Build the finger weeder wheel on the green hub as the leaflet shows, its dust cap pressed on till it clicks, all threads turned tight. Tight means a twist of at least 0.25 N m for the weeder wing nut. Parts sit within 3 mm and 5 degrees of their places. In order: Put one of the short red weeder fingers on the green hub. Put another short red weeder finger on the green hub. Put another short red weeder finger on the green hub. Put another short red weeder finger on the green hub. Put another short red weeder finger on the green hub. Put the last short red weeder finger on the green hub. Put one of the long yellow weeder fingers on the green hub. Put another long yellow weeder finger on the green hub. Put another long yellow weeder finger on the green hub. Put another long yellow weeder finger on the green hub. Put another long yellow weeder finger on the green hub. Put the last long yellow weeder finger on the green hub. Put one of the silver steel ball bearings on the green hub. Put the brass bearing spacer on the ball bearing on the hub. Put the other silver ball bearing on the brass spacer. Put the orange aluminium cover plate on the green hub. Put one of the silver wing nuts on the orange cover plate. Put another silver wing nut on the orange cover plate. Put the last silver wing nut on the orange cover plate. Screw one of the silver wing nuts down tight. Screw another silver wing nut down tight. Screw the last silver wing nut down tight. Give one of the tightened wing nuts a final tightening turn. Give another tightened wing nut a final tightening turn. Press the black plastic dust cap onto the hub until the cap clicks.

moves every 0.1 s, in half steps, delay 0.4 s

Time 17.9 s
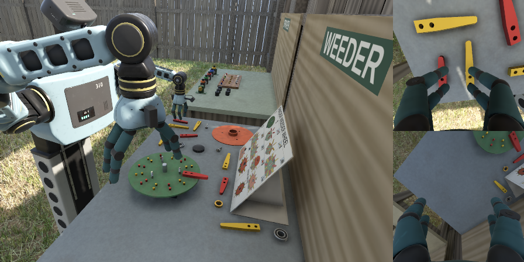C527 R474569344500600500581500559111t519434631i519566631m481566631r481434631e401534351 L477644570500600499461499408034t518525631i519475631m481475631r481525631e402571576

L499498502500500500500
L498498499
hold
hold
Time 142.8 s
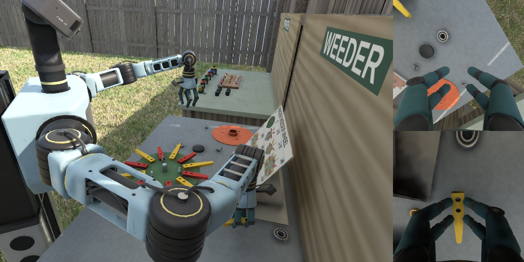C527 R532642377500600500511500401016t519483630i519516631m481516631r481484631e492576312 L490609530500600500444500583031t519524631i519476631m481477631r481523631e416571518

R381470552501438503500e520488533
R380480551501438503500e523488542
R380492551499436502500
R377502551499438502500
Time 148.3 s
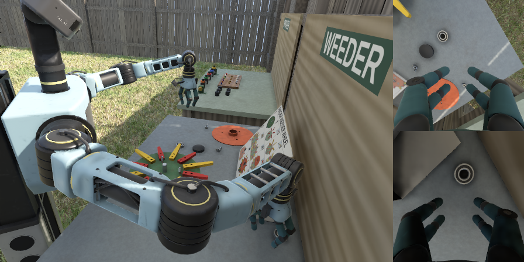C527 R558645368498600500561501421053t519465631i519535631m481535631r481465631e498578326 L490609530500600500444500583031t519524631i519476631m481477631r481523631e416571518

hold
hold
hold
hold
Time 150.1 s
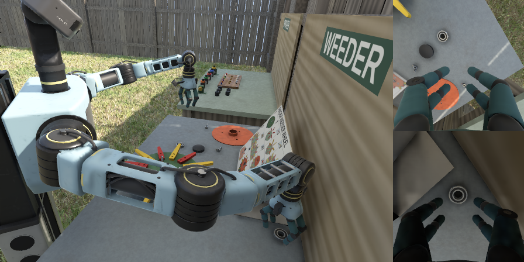C527 R564646371500600500561500421053t519465631i519535631m481535631r481465631e499579331 L490609530500600500444500583031t519524631i519476631m481477631r481523631e416571518

R497530501t500506500i500495500m500495500r500505500
R498514499t500506500i500495500m500495500r500505500
Rt500506500i500495500m500495500r500505500
Rt500506500i500500501m500495500r500505500
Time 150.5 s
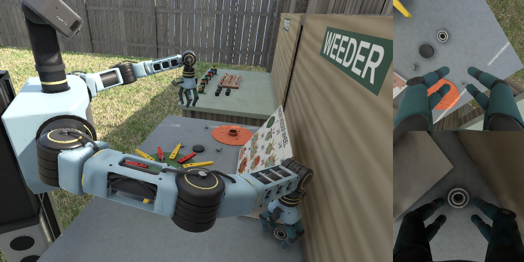C527 R564652371500600500561500421046t519469631i519531631m481532631r481469631e499581332 L490609530500600500444500583031t519524631i519476631m481477631r481523631e416571518

Rt500501499i500501500m500495500r500505500
Rm500495500r500505500
Ri500499499m500495500r500505500
Rm500495500r500505500
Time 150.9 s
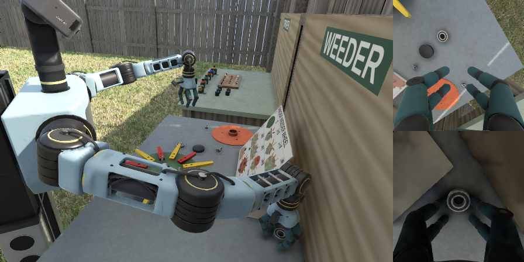C527 R564655371500600500561500421039t519473632i519528631m481527631r481474631e499583333 L490609531500600500444500583031t519524631i519476631m481477631r481523631e416571518

Rm500495500r500505500
Rm500495500r500505500
Ri500499500m500495500r500505500
Rm500495500r500506500
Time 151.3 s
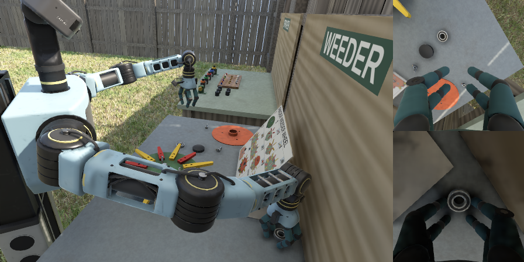C527 R564655371500600500561500421040t519473631i519529631m481521631r481478631e499583333 L490609531500600500444500583031t519524631i519476631m481477631r481523631e416571518

Rt500499500i500500501m500495500
Rm500495500r500506500
Rm500495500r500506500
Ri500500499m500495500
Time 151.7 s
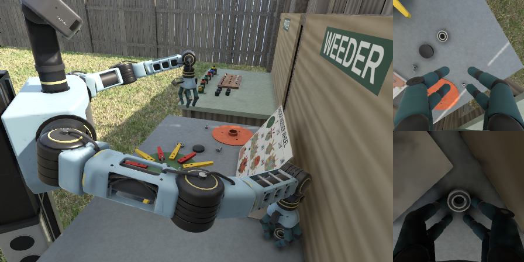C527 R564655371500600500561500421040t519473631i519530631m481515631r481482631e499583333 L490609531500600500444500583031t519524631i519476631m481477631r481523631e416571518

Rm500495500r500506499
Rm500495500r500506499
Rm500496500r500506500
Rr500505500
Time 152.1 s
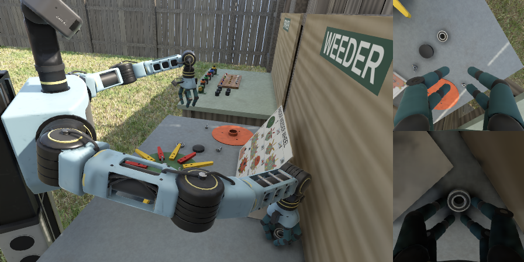C527 R564655371500600500561500421041t519472631i519530632m481510631r481486631e499583333 L490609531500600500444500583031t519524631i519476631m481477631r481523631e416571518

Rr500505500
Rt500504500i500494500m500494498r500505498
Rt500510498i500485497m500486493r500513493
Rt500515496i500477493m500478487r500521488
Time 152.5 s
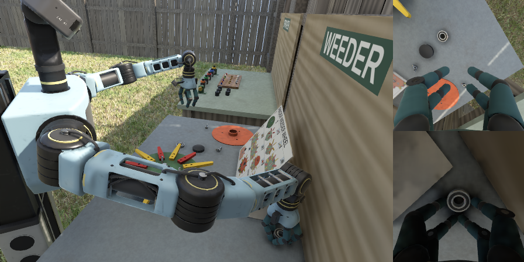C527 R564655371500600500561500421041t519472631i519530631m481506632r481492632e499583333 L490609530500600500444500583031t519524631i519476631m481477631r481523631e416571518

Rt500515496i500477493m500478487r500521488
Rt500515496i500477493m500477487r500521488
Rm500478487
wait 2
R485482498
R468468495
R434464490t500512496i500480494m500481489r500518490
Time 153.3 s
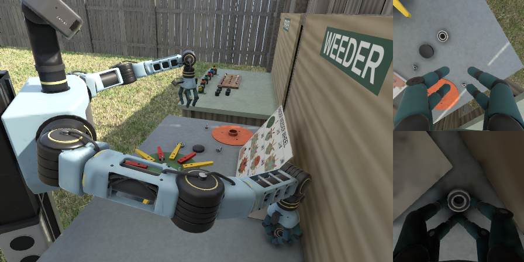C527 R564655371500600500561500421036t519475630i519527631m481504631r481494631e499583333 L490609530500600500444500583031t519524631i519476631m481477631r481523631e416571518

R401472486t500514496i500478493m500479488r500520489e470476411
R377476486i500477493m500478487r500521488e460476405
R370474493
R372470506
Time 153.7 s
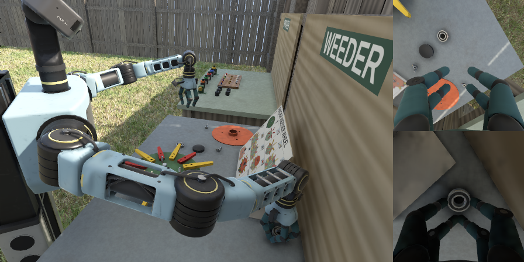C527 R561652371500600500561500421036t519475630i519527631m481504631r481494631e499581330 L490609531500600500444500583031t519524631i519476631m481477631r481523631e416571518

R377464521
R384456537
R390450550
R394450557
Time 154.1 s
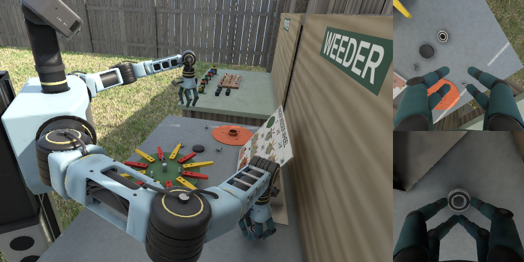C527 R537646369502600500561499421036t519475630i519527631m481504631r481494631e490577310 L490609530500600500444500583031t519524631i519476631m481477631r481523631e416572518

R396452563
R399456569501502503500
R400460575e532490548
R403468581e540486565
